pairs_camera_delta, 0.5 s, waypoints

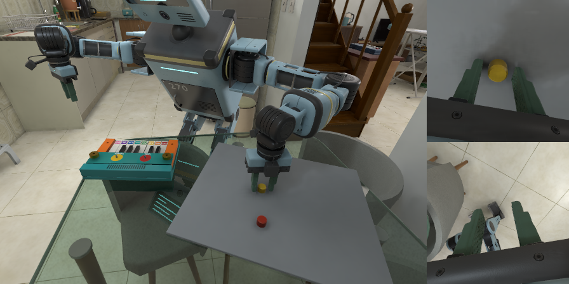R -555 -178 858, -3 83 55, -77 -37 52, 36. L 142 129 636, -2 83 55, 100 -2 7, 39. Base. Camera 479, 2 -83 -55

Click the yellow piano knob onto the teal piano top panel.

L: position x=+0 y=+1 z=+0 grip=-27 | base forward=+0 left=+0 turn_left=+0.0
